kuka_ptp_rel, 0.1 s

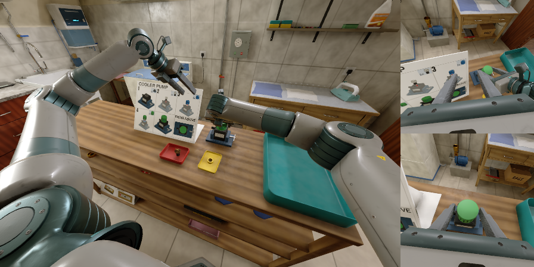R joints 89 -10 -90 78 -132 81 80, 706 235 962, 66 13 -74, 19 -98 0, 72. L joints 92 72 -64 111 88 -78 -138, 636 399 1135, 60 -24 -76, -6 -96 26, 62. Torso joints 646. Camera 130 46 1382, 67 38 -63, 49 -87 0

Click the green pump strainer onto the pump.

R: PTP_REL {A1 0.40, A2 0.11, A3 0.30, A4 0.25, A5 0.34, A6 0.33, A7 -0.11}
R: GRIP(78.0)
